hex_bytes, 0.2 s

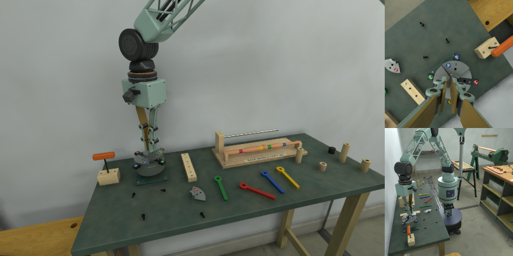R -169 326 604, -4 100 3, -83 -5 55, 9. Base. Camera 1325, -2 40 92, 100 4 0

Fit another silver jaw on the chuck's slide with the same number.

7FB7F58107FC8027E2FFF800800800
